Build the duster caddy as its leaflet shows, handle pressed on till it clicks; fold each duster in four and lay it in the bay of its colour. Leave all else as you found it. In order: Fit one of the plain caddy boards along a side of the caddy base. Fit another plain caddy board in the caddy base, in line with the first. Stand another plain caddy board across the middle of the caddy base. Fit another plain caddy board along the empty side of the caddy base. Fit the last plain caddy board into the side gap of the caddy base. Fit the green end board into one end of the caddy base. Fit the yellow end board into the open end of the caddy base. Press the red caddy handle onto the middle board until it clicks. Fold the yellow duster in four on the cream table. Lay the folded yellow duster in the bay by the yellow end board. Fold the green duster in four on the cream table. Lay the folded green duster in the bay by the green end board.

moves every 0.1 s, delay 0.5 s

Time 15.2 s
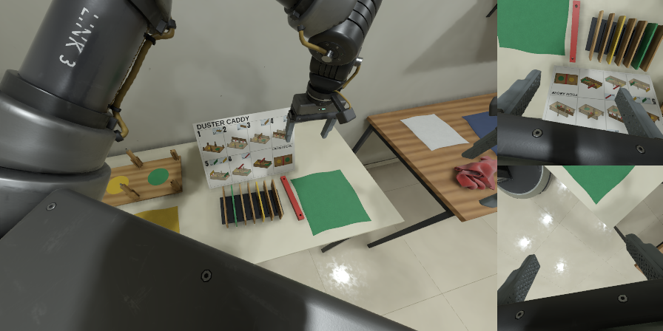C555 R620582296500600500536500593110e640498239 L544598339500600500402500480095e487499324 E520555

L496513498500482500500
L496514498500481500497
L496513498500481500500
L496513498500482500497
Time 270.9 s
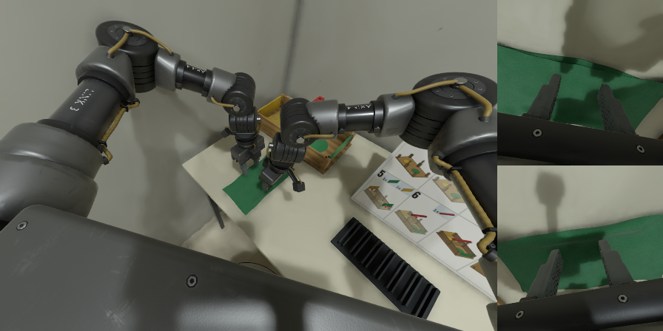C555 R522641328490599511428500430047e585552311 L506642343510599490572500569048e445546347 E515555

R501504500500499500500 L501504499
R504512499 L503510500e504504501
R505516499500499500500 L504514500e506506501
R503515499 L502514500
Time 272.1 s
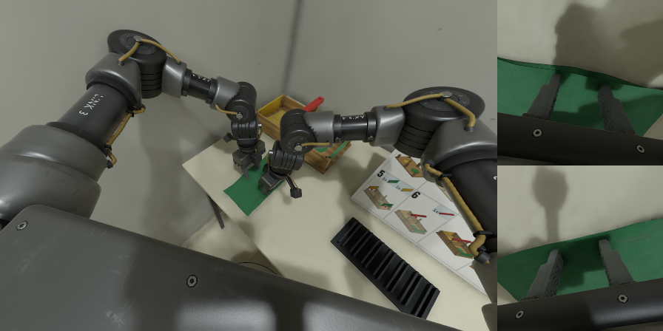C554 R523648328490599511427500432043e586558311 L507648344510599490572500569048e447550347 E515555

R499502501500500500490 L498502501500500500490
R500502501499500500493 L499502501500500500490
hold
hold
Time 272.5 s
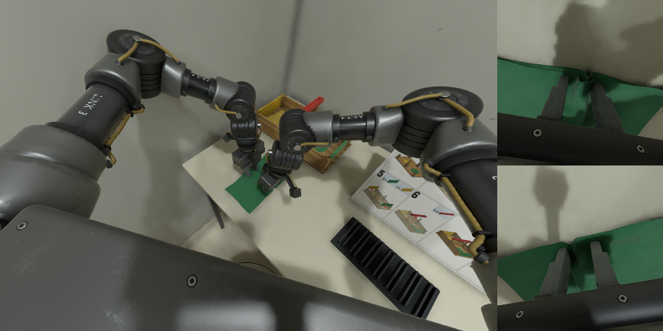C555 R522648328490599511427500432024e585558311 L507648344510599490572500569028e446550347 E515555

R500502500500499500494 L499502501500500500494
R500502500500499500494 L499502501500500500494
R500502500500500500500 L499502500500500500495
L499502500500500500495
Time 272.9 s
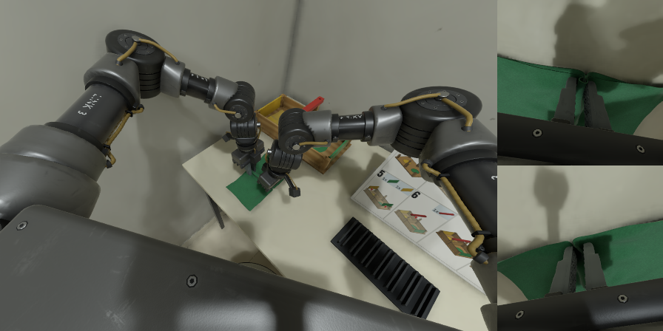C555 R522648328490599510427500432011e585558311 L507648344510599490572499569011e446550347 E515555

L499502501500500501495
hold
hold
hold
hold
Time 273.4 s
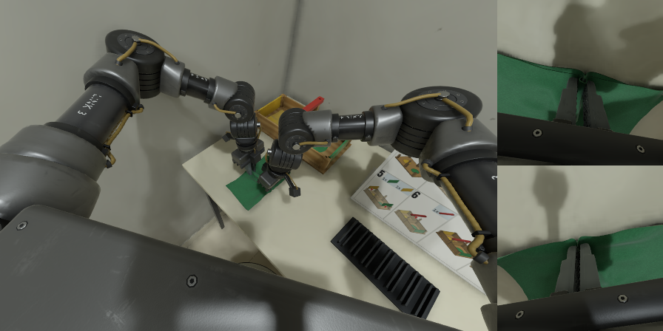C555 R522648328490599511427500432003e585557311 L507648344511599490573499569009e446550347 E515555

hold
hold
hold
hold
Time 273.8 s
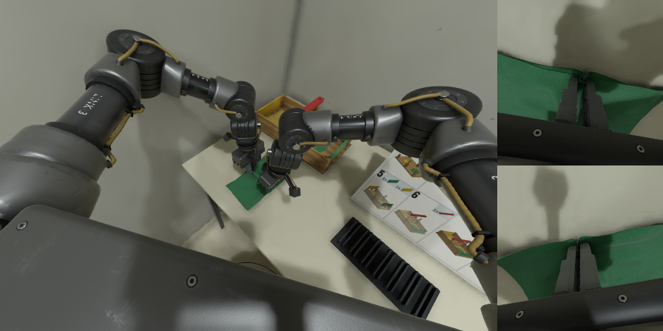C555 R522648328490599511427500432003e585558311 L507648344510599490573500569009e446550347 E515555

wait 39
R500489500 L500488500
R501474500 L500474500
R501462500 L501463500
R501458499e503467499 L501459499
R501457500e502456497 L501458499
R501458501e500456496 L501458500e497469495
R500459505500499500500e500465495 L499459503500498500500
R499460510501498501500e502469494 L498460507501496499500
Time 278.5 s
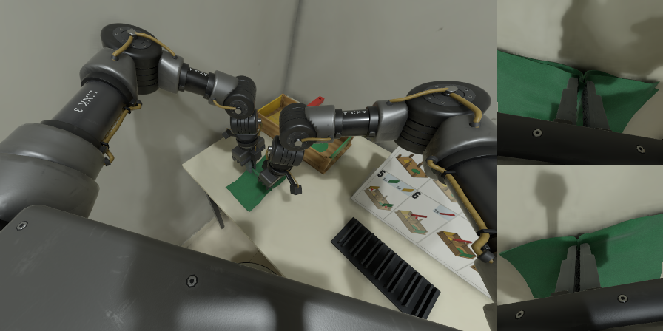C555 R522641328490599511427500432003e586551311 L507641344510599490573500569008e445543346 E515555

R498467514502496501500e501477495 L496468510501495499500
R498475515503495501500e500484496 L495476512501495499500
R498487510 L497487508501497500500
R499496504501499500500
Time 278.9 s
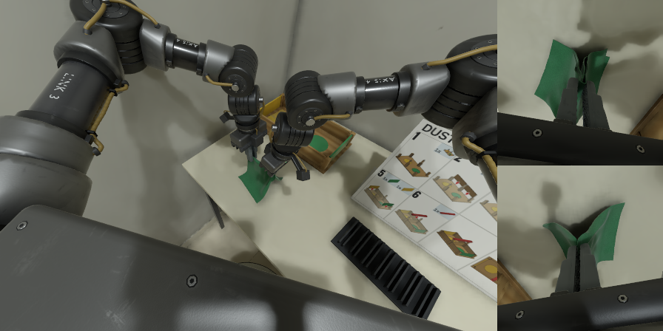C555 R523622328490599511427500432003e586533309 L507622344510599490572499569008e443530345 E515555

hold
R501500500
hold
hold
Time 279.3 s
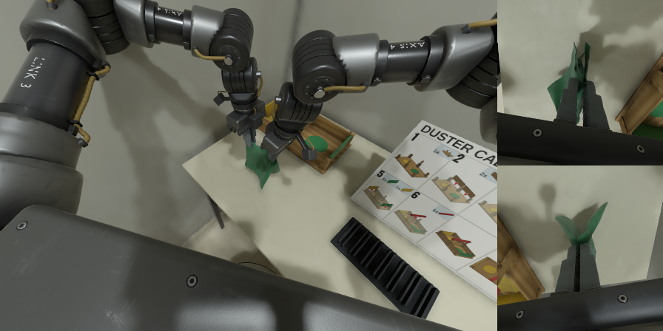C555 R522610334488598514431501428003e587526308 L506610349512599493567497574008e439524343 E515555

hold
hold
L500500500
hold
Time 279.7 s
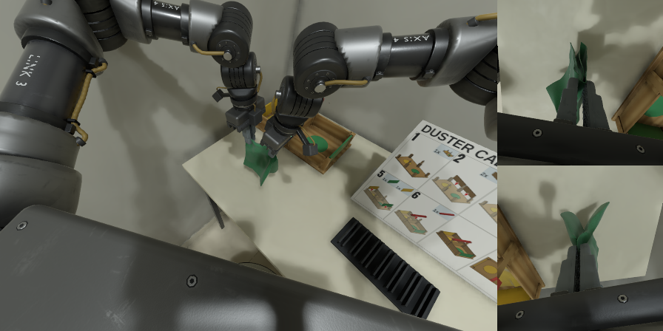C555 R522609335488598514431502427003e587526307 L506610349512599493567497574008e439523343 E515555

hold
hold
hold
B500500495
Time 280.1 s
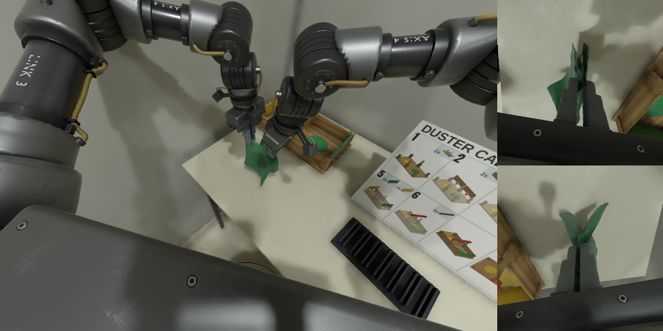C555 R522609335488598514431502428003e587526307 L506610349512599493567497574008e439524343 E515555

B500500481
B500500463
R503500499 L503500499 B500500448
B500500439
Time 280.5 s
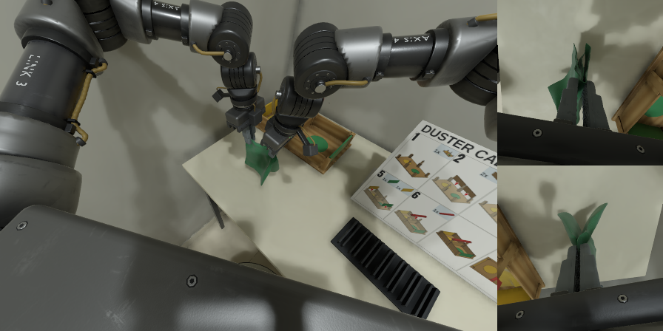C555 R522609335488598514431502428003e587526307 L506610349512599493567497574008e439524343 E515555

L503499500 B500500437
L501499500 B500500442
B500500453
B500500468
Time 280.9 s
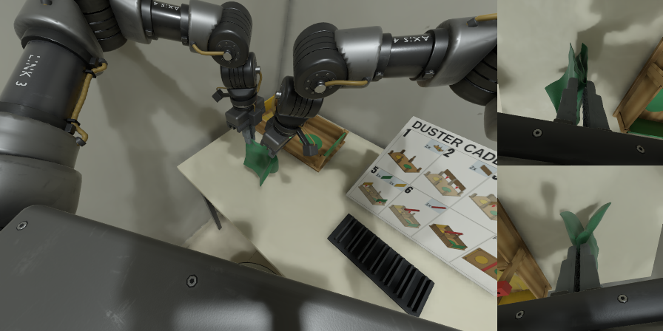C555 R522609334488598514431502428003e590526305 L506610349512599493567497574008e443524344 E515555

L497500500 B500500485
R498500501 L497500500
hold
hold
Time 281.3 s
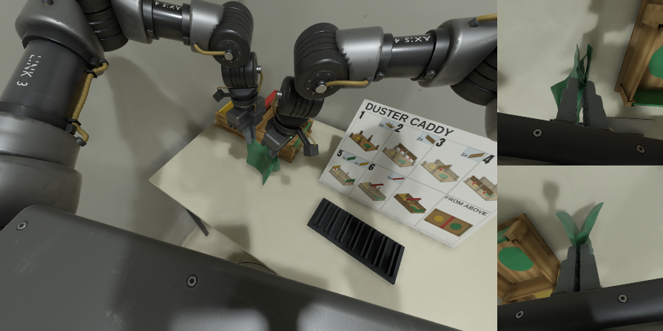C555 R522609334487598514431502428003e588526306 L506610349511599493567498574008e441523344 E515555

hold
hold
hold
hold
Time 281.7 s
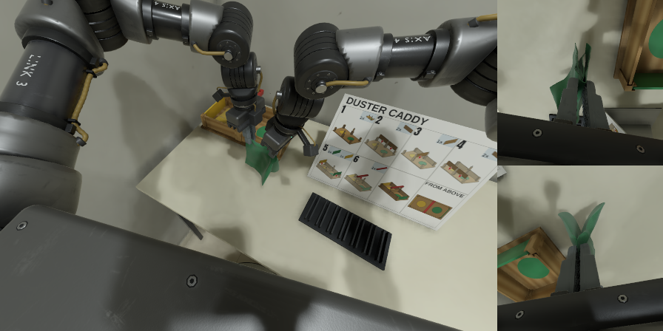C555 R522609335487598514431502427003e587526307 L505610349511599493567497574008e439524343 E515555

hold
hold
hold
hold
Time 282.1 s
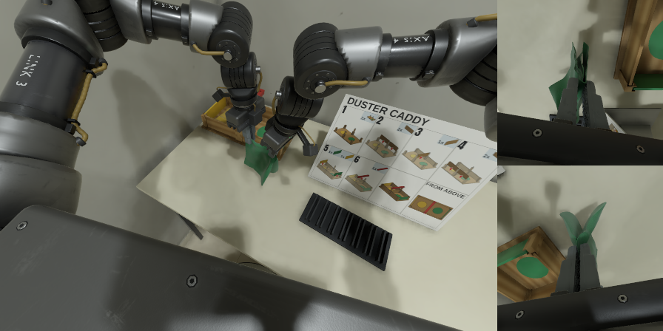C555 R522609335488598514431502427003e587526308 L506610349512599493567497574008e439524343 E515555

R498504510502497501500 L496504508501496499500
R496508522504493501500 L491508517503492499500
R494512530506491502500 L488512524503489499500
R494513533507490502500 L489513527504489498500
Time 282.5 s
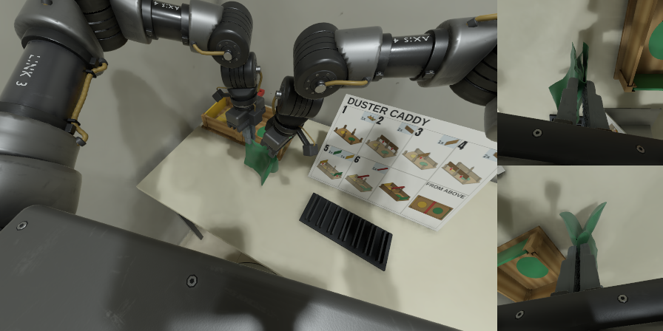C555 R522609335488598514431502427003e587526307 L506610349512599493567497574008e439524343 E515555

R499513537506491502500 L494513531504490498500
R505511539506493502500 L501511533504491499500
R512510539505496501500 L509509535504494499500
R517508538504498500500e499506501 L515508536503497499500
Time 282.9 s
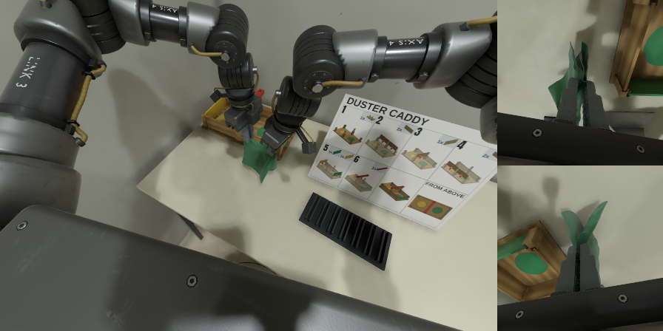C555 R521611341486597517436504423003e586529309 L503612354513599496561495579008e436526344 E515555

R519508535e497504501 L518508535503499499500
R519508534502501499500 L519508534503500499500
R518510531503501499500 L517510532503500499500
R516512528503501499500 L516511528503500498500
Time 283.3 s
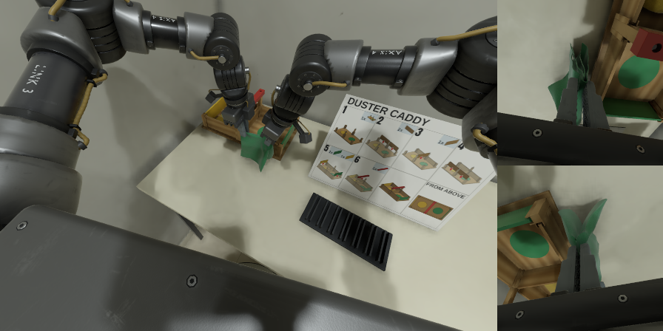C555 R521616354481596522445508417003e585534310 L502617365515599502550490586008e436530345 E515555

R516514525503501498500 L515513526503499498500
R514515524503501498500 L514514525504499499500
R514515524503501498500 L514515524504500499500
R514515523503501498500 L513515523503500498500
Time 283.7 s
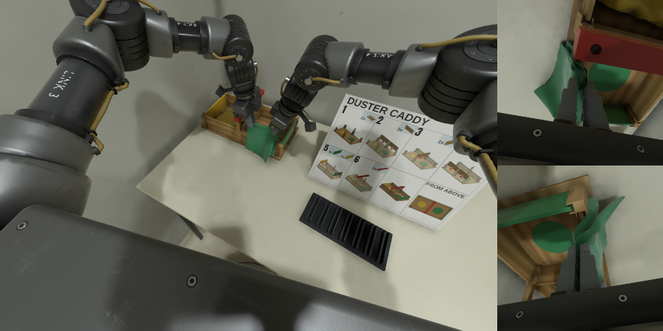C555 R529621372481595526446512417003e582538311 L509621382517598507548486587008e450535345 E515555

R513516521503501499500 L512516521503500498500
R510517518503501499500 L510517519
R509518515 L509518516502500500500
R508518513501501499500 L508518514502499500500
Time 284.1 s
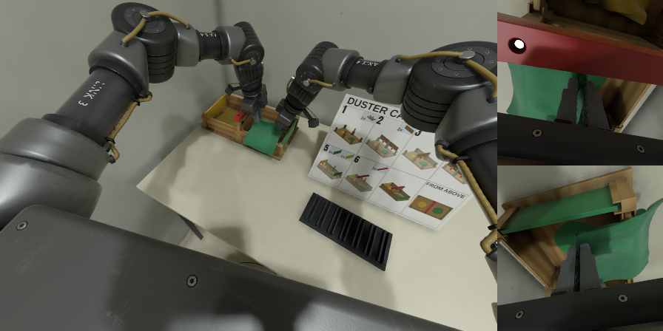C555 R536627383484594529446516418003e578544312 L516627393519598511546482587008e461542345 E515555

R507517512501501499500 L506518512502499499500e525525489
R506515510501501499517 L505515511501500499511e523524489
R503509506 L503509507501500500500e515516492
R501503502501500500500 L502502503e507506497
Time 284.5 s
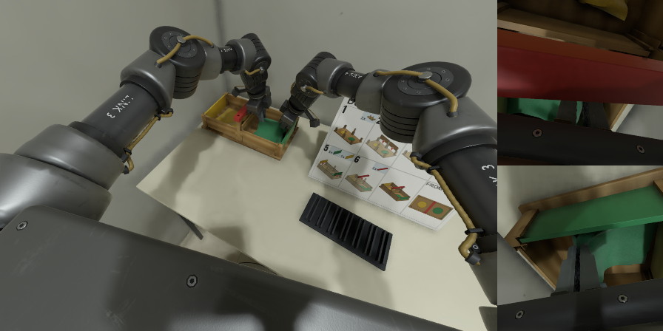C555 R541634391486593533445520419003e572552313 L521634402521597513546478586008e473551342 E515555

R500499500 L501499500e501500499
R501498499 L500498499
R501490496 L497489498
R502479493 L495478496
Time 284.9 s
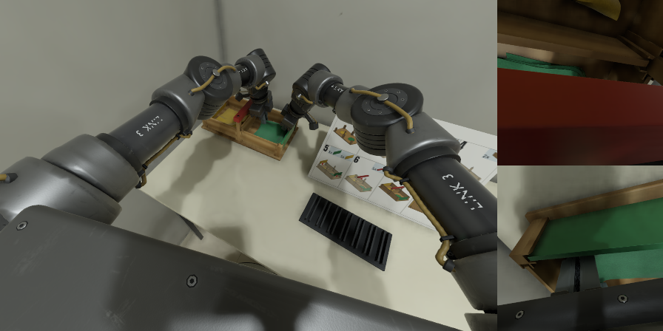C555 R544641396487593534445521420008e564560312 L523641407521597515546477586008e483561337 E515555

R504472490 L494470495
R503471487500500500504 L494469492500500500509
R500472481498500500500e522470497 L493471483498501501500
R495474475496499500512 L491474473497501502517
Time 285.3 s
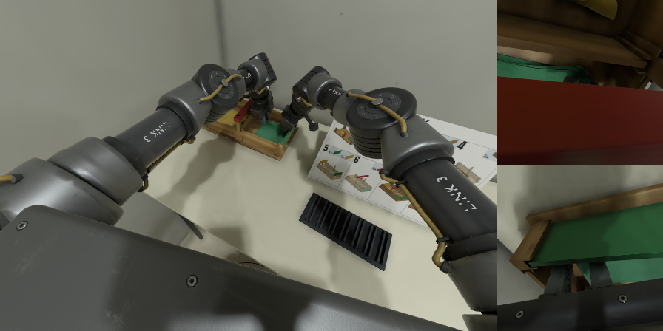C555 R544641396487593534445522420020e567558313 L523641407521597516545476586019e481559338 E515555

R489474467494498500500 L487475464496500503500
R485473461493498500508 L483474458495500504510
R484473458492498499500 L479474457495501505500
R484472456492499499508 L475473459494501505506
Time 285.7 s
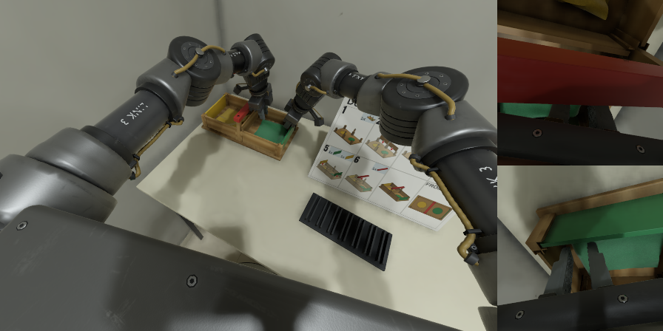C555 R545631392487593535445522420020e576549312 L521630405521596516545476586024e473549342 E515555

R483472456491499500500 L470473463494501505500e469471496
R484473457491498500508 L465473468494500505503e470467493
R484474458492498500500 L461474472494500505500e471465490
R485475460492499500504 L461476476494500504500e472469489
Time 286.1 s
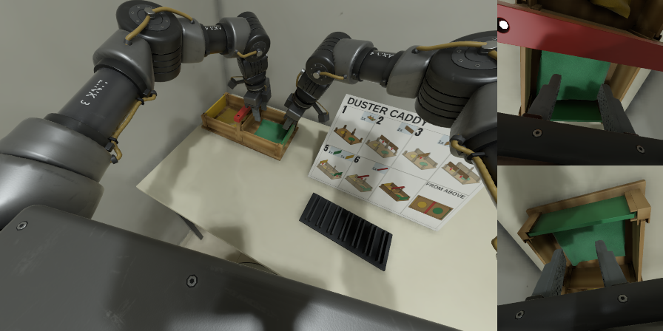C555 R541619379486595528446517417040e584537310 L516619391517598512547482586051e458537345 E515555

R487479467493499500500e497481495 L466481482495500504500e477478490
R491485476494499500500e496482495 L474487488496500503500e484484492
R495492487e496489497 L486493494497500502500e493490495
hold
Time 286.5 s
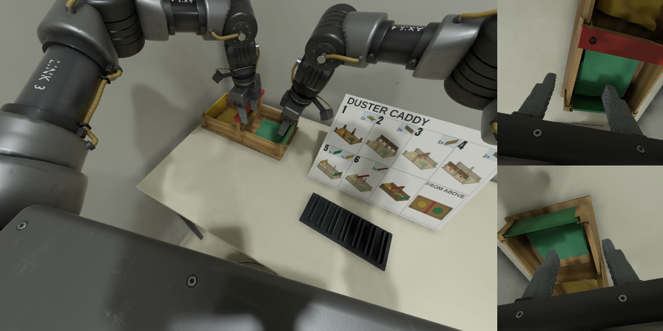C555 R534607361487598517448508415056e587527308 L503607376510599505549490587060e443525343 E515555

hold
hold
hold
R499500499 L499500500
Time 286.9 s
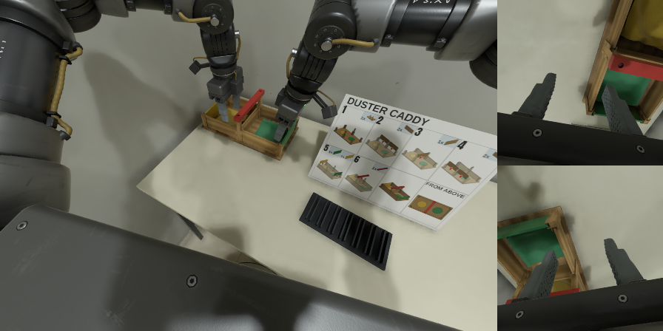C555 R529598346487599508449500414060e587518305 L488598368505600499549498587060e433513339 E515555

hold
hold
hold
hold
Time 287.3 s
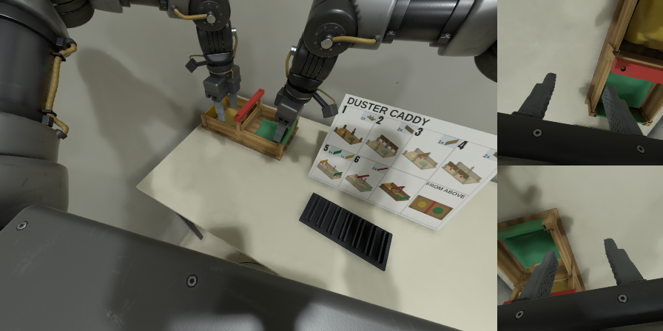C555 R528597346487599507450499414060e586518305 L488598367505600498549500587060e433513339 E515555

hold
hold
hold
hold
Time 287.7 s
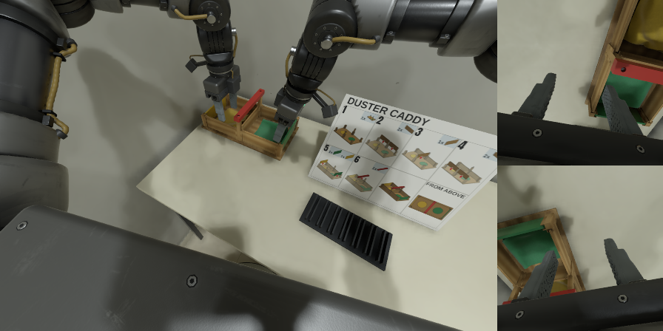C555 R528597346486599507450499414060e587518305 L488598368505600498549500587060e433513339 E515555

hold
hold
hold
hold
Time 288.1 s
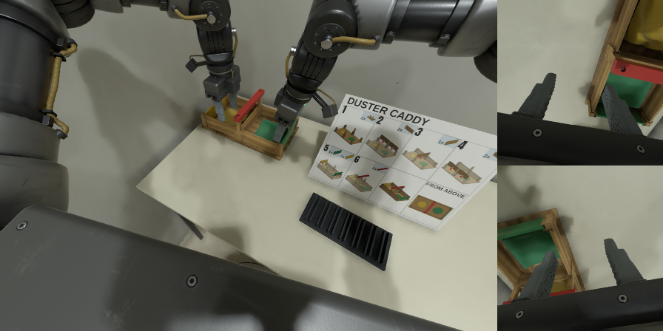C555 R528597346486599507450499414060e587518305 L488598368505600498549500587060e433513339 E515555

hold
hold
hold
